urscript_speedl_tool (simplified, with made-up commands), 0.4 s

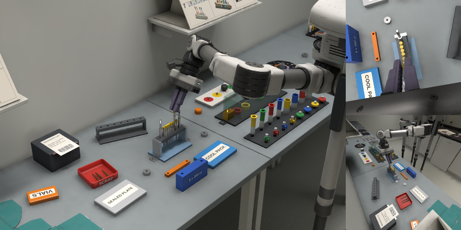R 2 878 1532, -37 85 -38, -73 -1 68, 6. Base. Camera 1038, 0 51 86, 100 0 0

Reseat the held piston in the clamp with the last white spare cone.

speedl(in_tool([-0.003, 0.007, 0.007, 0.03, 0.00, 0.02]), a=5)
rq_move(254)
set_base([0.000, 0.000, 0.000])
